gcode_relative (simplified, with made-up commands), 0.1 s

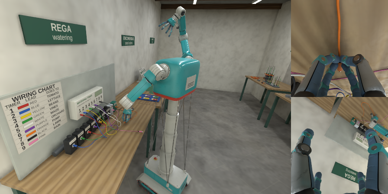R 287 -182 874, 57 28 -77, -26 95 15, 126, tips 0 -73 123, 72 0 123, 0 72 123, -72 0 123. L 353 276 29, -3 23 -97, -61 -78 -16, 7, tips 0 8 121, 7 0 121, 0 -12 123, -14 0 123. Base. Camera -548 1145 777, 57 -74 -36, -78 -63 5

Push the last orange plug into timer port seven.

T2 G91 G1 X2.1 Y1.4 Z22.7 A0.0 B0.0 C0.0 S0.0
T2 M100 (thumb) 0.0 4.0 4.0
T2 M100 (index) 5.0 0.0 6.0
T2 M100 (middle) 0.0 -5.0 6.0
T2 M100 (ring) -4.9 0.0 6.0
